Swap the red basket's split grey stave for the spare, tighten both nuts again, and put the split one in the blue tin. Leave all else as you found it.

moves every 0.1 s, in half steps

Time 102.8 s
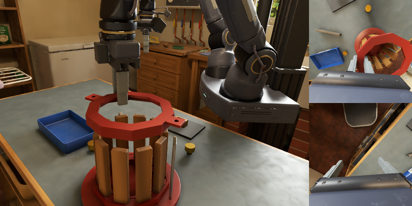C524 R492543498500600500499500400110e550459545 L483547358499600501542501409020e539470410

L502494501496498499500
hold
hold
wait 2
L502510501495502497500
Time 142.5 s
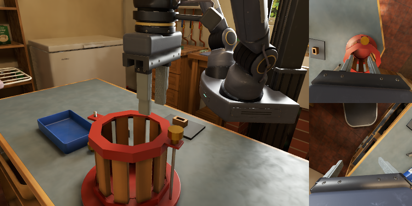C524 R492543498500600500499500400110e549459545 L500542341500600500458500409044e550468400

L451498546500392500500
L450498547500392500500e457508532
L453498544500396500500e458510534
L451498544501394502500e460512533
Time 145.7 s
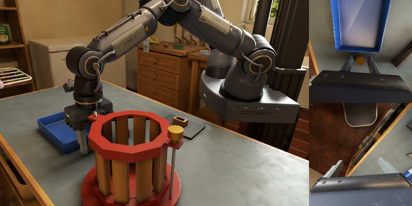C524 R492543498500600500499500400110e550459545 L461588373500600500571500571044e513497423

hold
hold
hold
hold
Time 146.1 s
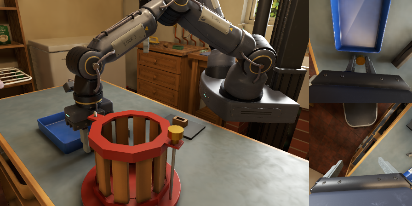C524 R492543498500600500499500400110e550459545 L461588373500600500571500571026e513497423

hold
L501486502
L501468502
L502444501
L502428501
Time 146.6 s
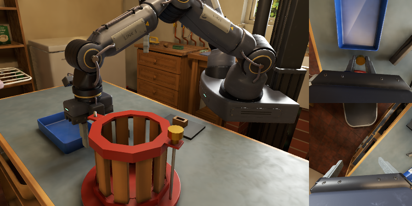C524 R492543498500600500499500400110e550459545 L461583373500600500571500571026e514494424

L501412502
L502396501
L505386496500494500500e520468502
L509386487500484500500
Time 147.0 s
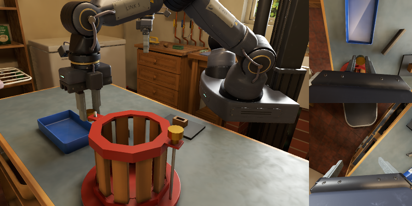C524 R492543498500600500499500400110e550459545 L461562373499600500570501572026e519486424

L518404471500464500500
L529426451500442500500
L535450437500428500500
L538470432500422500500
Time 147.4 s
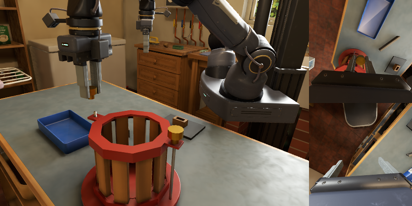C524 R492543498500600500499500400110e550459545 L466545363500600500538500593026e522483419

L532486442500432500500
L525494459500450500500
L516498478500470500500
L508496491
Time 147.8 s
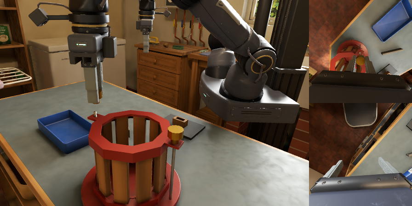C524 R492543498500600500499500400110e550459545 L471544354500600500500500600026e522485414

hold
hold
L503498503
hold
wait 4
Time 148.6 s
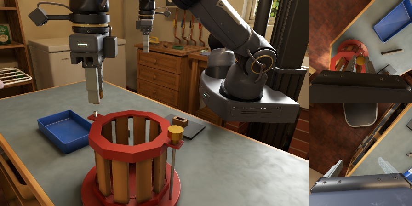C524 R492543498500600500499500400110e550459545 L472544353500600500499500600026e523485414

L499504502500478500500
L497512503500458500500
L495516504500458500500
L497516503500470500500
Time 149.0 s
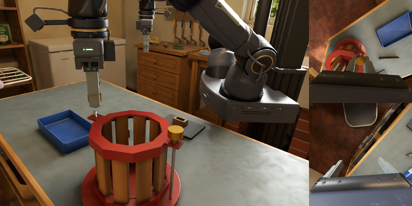C524 R492543498500600500499500400110e550459545 L471546354500600500477500597026e521487414

L501514502500482500500
L502512501
L501512502
L501512502
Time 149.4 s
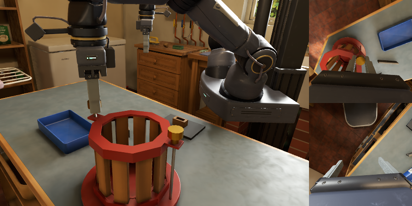C524 R492543498500600500499500400110e550459545 L470550354500600500469500595026e520488414

hold
L503500503
hold
hold
L502498501498546501500e498502501
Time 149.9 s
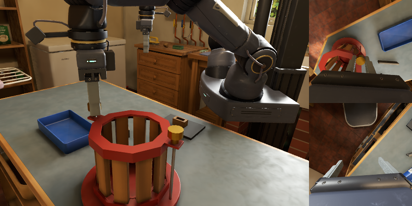C524 R492543498500600500499500400110e550459545 L470551354500600500472500596026e520488414

L502500501498594501500
L502500501500614500500
L502500501500612500500
L503500503500612500500
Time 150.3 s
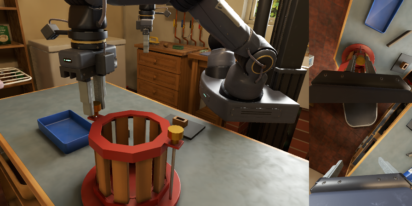C524 R492543498500600500499500400110e550459545 L470551354500600500551500586026e522487413

L503500503500614500500
L503500503500612500500e506494494
L503500503500614500500
L503500503500616500500
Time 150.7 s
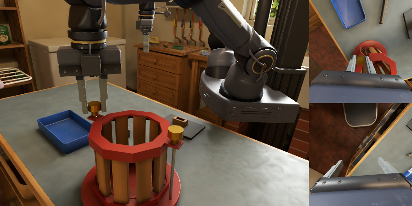C524 R492543498500600500499500400110e550459545 L470551353500600500598500520026e524485411

L503500503500614500500
L503500503500614500500
L503500503500612500500
L503500503500614500500
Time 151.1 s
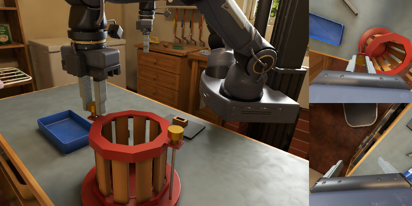C524 R492543498500600500499500400110e550459545 L470551353500600500580500440026e527483408

L503498503500614500500e508498491
L503498503500614500500
L503500503500612500500
L503500503500614500500
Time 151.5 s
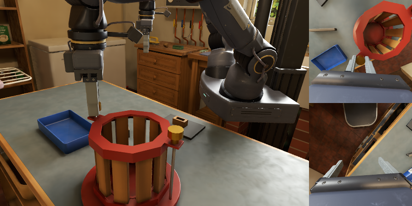C524 R492543498500600500499500400110e550459545 L470551354500600500509500400026e529482405

L503500503500612500500
L503498503500612500500
L503498503498616501500
L503498503498614501500
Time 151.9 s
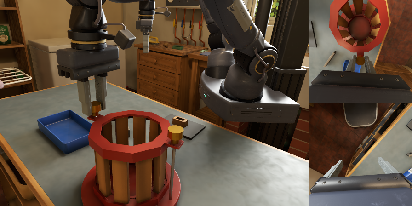C524 R492543498500600500499500400110e550459545 L470551354500600500433500426026e532481402

L503498503500612500500e504502493
L503498503500614500500
L503498503498612501500
L503498503498612501500
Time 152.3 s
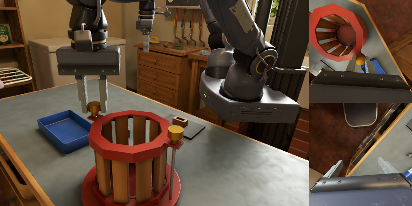C524 R492543498500600500499500400110e550459545 L470551354500600500400500501026e533481400

L503498503500606500500
L503498503500566500500
hold
L503498503500504500500
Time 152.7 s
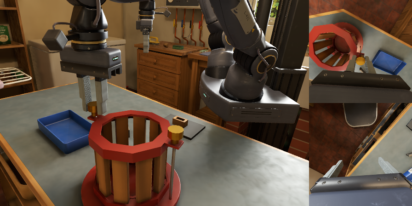C524 R492543498500600500499500400110e550459545 L470551354500600500408500539026e535481398

hold
hold
L503498503500492500512
L503498503500480500500
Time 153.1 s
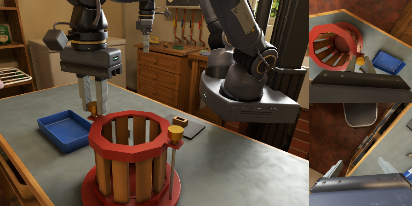C524 R492543498500600500499500400110e550459545 L470551354500600500407500537026e535481398

L503500503500440500500
L503500503500400500500
L503500503500382500500
L500496500501376502500
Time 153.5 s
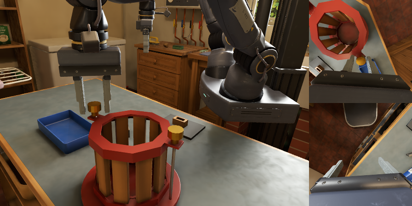C524 R492543498500600500499500400110e550459545 L470551354500600500406500467038e534481400

L501496502501376502500e482504518
L502498501500380500500
L502498501500380500500
L502498501500378500500
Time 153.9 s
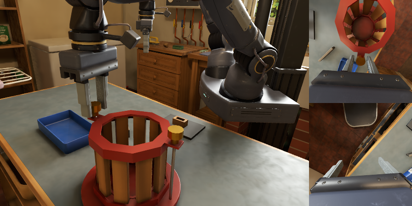C524 R492543498500600500499500400110e550459545 L470551354500600500467500406038e531481403

L502496501500378500500
L501498502500380500500
L501498502500378500500
L503498503500378500500e482508518
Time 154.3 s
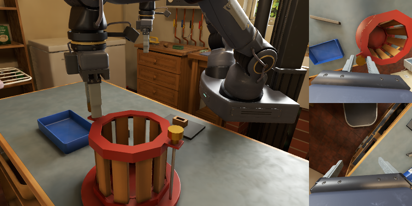C524 R492543498500600500499500400110e550459545 L470551354500600500552500415038e528482406

L503496503501378502500
L503498503501378502500
L502498501500376500500
L502498501500378500500
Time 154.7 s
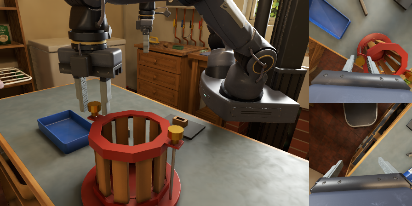C524 R492543498500600500499500400110e550459545 L470551354500600500599500488038e526483409

L501498502500378500500
L502498501501380502500e483514514
L502498501501376502500
L503498503500380500500
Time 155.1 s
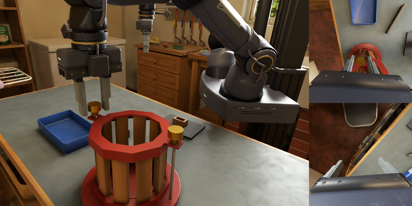C524 R492543498500600500499500400110e550459545 L470551354500600500571500571038e523486412

L502498501500378500500
L502496501500380500500
L502498501500380500500
L502498501500386500500
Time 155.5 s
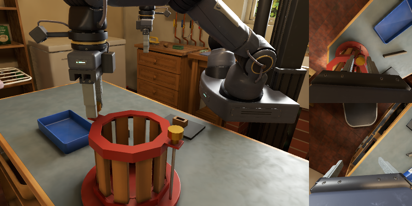C524 R492543498500600500499500400110e550459545 L470551354500600500491500600038e521488414

L502498501500428500500
hold
hold
hold
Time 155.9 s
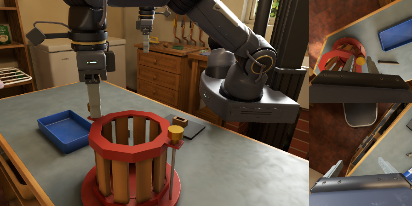C524 R492543498500600500499500400110e550459545 L470551354500600500469500595038e520488414

L501498504498506501478e495504506
L501498504498518501500e495502504
L501498502500558500500
L504498499500598500500
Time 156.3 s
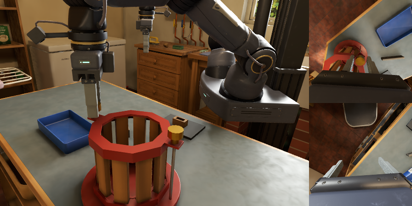C524 R492543498500600500499500400110e550459545 L470551354500600500498500600031e520488415

L502498501500620500500
L503496503500622500500e510492491
L503496503500622500500
L503496503500622500500
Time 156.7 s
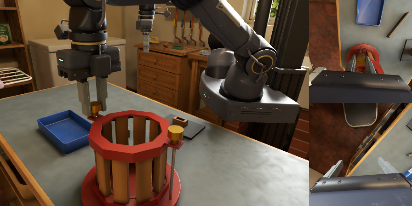C524 R492543498500600500499500400110e550459545 L470551354500600500577500564026e523486412

L503496503500624500500
L503496503500620500500
L503496503500622500500e507496489
L503496503500620500500
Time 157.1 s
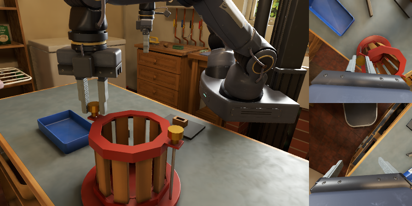C524 R492543498500600500499500400110e550459545 L470551354500600500598500480026e525484410

L503496503500622500500
L503496503500620500500
L503496503500624500500
L503496503500622500500
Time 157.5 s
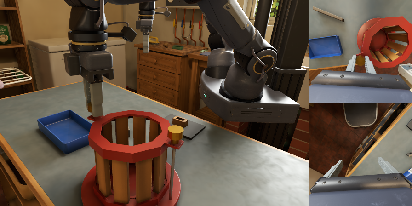C524 R492543498500600500499500400110e550459545 L470551354500600500546500411026e528482406

L503496503498622501500
L503496503498622501500e507498489
L503496503500620500500
L503496503500622500500
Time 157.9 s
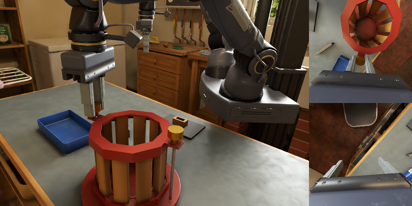C524 R492543498500600500499500400110e550459545 L470551354500600500459500409026e531482403

L503496503498622501500
L503496503498620501500
L503496503498622501500
L503496503498624501500
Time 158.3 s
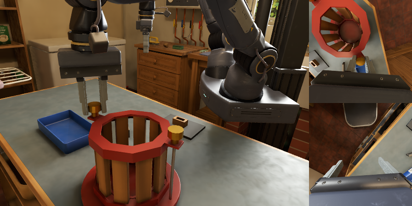C524 R492543498500600500499500400110e550459545 L470552354500600500403500475026e533481400

L503496503500622500500e503502491
L503496503500614500500
L503496503500572500500
L503496503500526500500
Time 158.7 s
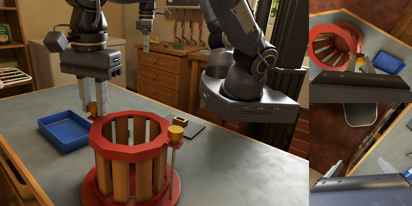C524 R492543498500600500499500400110e550459545 L470552353500600500408500539026e535481398

hold
hold
L503496503500494500512
L503496503500480500500
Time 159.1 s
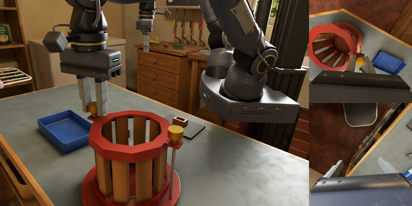C524 R492543498500600500499500400110e550459545 L470552353500600500407500537026e535481398

L503496503500440500500
L503496503500400500500
L501496504500380500500
L501498502500380500500
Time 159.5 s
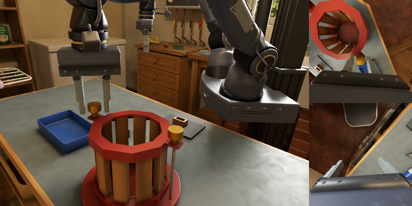C524 R492543498500600500499500400110e550459545 L470551354500600500406500466038e533481400

L502498501500380500500
L502498501500380500500
L502498501500378500500e483506520
L501498502500380500500
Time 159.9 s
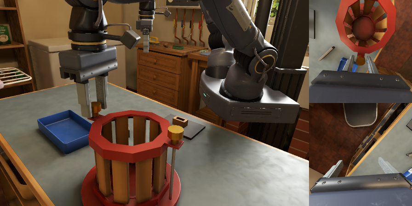C524 R492543498500600500499500400110e550459545 L470551354500600500467500406038e531481403

L502498501500380500500
L502498501500380500500
L503498503500378500500
L503498503500380500500
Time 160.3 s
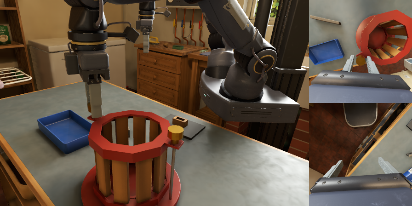C524 R492543498500600500499500400110e549459545 L470551354500600500553500415038e528482406

L502498501500378500500
L502498501501378502500e484510517
L502498501501380502500
L502496501500378500500
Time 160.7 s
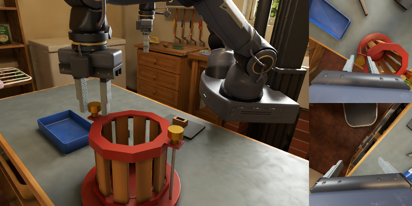C524 R492543498500600500499500400110e550459545 L470551354500600500599500488038e526484409

L501496502500378500500
L501498504500378500500
L503498503500378500500
L502498501500380500500
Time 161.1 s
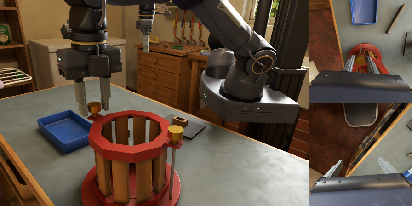C524 R492543498500600500499500400110e550459545 L470551354500600500571500570038e523485412

L502498501500380500500e483514514
L502498501500380500500
L503498503500380500500
L502498501500386500500
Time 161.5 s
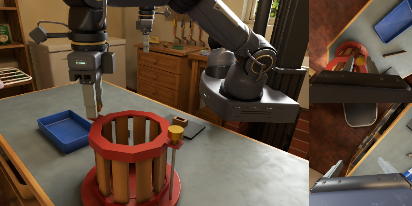C524 R492543498500600500499500400110e549459545 L470551354500600500490500600038e520488414

L502498501498430501500
L502498501498474501500
hold
L502498501500500500500
hold
L501498502500500500478
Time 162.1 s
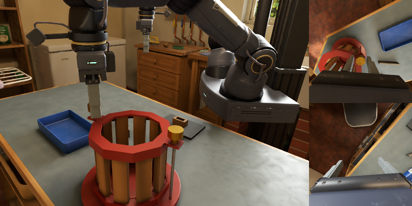C524 R492543498500600500499500400110e549459545 L470551354500600500469500595038e520488415

L501496502501506502500
L502498501501520502500
L502498501500558500500
L503498503500598500500e505498494
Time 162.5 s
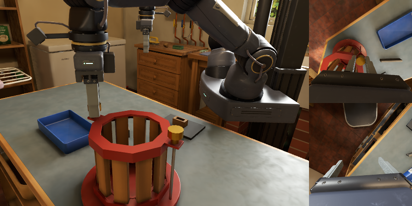C524 R492543498500600500499500400110e549459545 L470551354500600500488500599027e520488414

L502496501498618501500
L503496503498620501500
L503496503498620501500
L503496503500624500500
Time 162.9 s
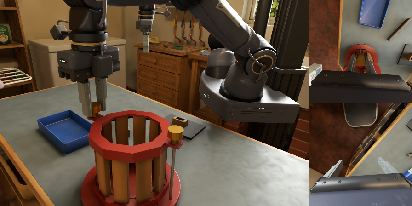C524 R492543498500600500499500400110e550459545 L470552354500600500569500572026e523486412

L503496503500620500500
L503496503500622500500e507496489
L503496503500622500500
L503496503500622500500
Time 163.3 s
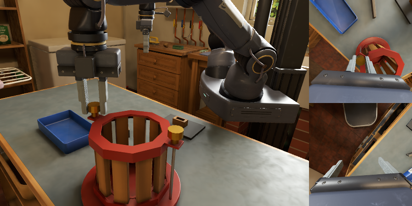C524 R492543498500600500499500400110e550459545 L470552353500600500600500491026e525484410

L503496503500620500500
L503496503500622500500
L503496503500620500500
L503496503500624500500
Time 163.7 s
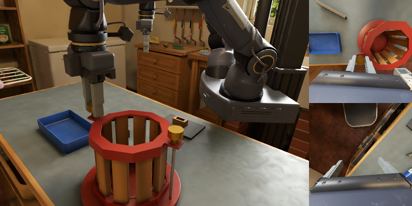C524 R492543498500600500499500400110e550459545 L470552353500600500555500416026e528482406

L503496503500620500500e508498491
L503496503500624500500
L503496503500622500500
L503496503500620500500
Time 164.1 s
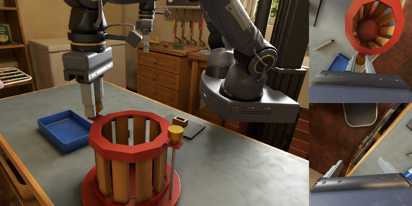C524 R492543498500600500499500400110e550459545 L470552354500600500470500405026e530482404

L503496503500622500500
L503496503500622500500
L503496503500622500500
L503496503500622500500
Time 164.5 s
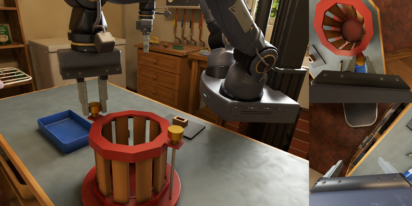C524 R492543498500600500499500400110e550459545 L470552354500600500407500464026e533481400

L503496503500622500500e505502490
L503496503500612500500
L503496503500572500500
hold
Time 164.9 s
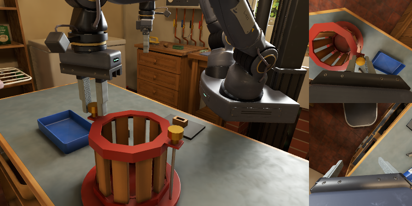C524 R492543498500600500499500400110e550459545 L470552354500600500407500538026e535481398

hold
hold
L501496504500494500512
L503496503500482500500
